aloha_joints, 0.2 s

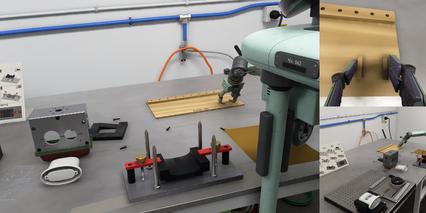R joints 71 105 -83 121 -108 70 56, 777 -81 35, 62 -9 -78, 0 -99 11, 64. Torso joints 615. Base. Camera -461 563 516, 91 -22 -35, -25 -97 -6
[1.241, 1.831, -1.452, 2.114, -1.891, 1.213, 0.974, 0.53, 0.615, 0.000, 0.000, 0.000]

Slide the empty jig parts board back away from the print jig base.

[1.188, 1.835, -1.462, 2.088, -1.897, 1.222, 0.995, 0.38, 0.615, 0.000, 0.000, 0.000]
